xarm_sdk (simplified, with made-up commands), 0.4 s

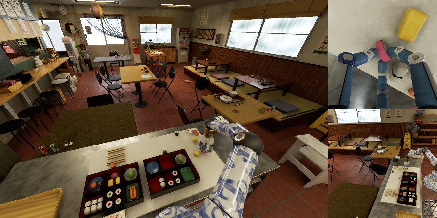R 501 -361 836, 0 -1 -100, 98 20 0, 18, tips 0 -17 146, 16 9 147, -15 8 146. Base. Camera 24 122 1598, 79 -27 -55, -32 -95 0
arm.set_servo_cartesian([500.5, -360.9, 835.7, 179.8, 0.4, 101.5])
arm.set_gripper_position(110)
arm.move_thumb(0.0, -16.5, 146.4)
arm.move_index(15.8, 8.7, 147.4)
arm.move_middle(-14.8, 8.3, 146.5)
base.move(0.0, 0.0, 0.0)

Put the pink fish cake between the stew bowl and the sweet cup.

arm.set_servo_cartesian([500.7, -352.5, 875.0, 179.8, 0.4, 104.5])
arm.set_gripper_position(19)
arm.move_thumb(0.0, -13.8, 145.5)
arm.move_index(9.5, 5.2, 145.0)
arm.move_middle(-10.7, 8.0, 145.3)
base.move(0.0, 0.1, 0.0)
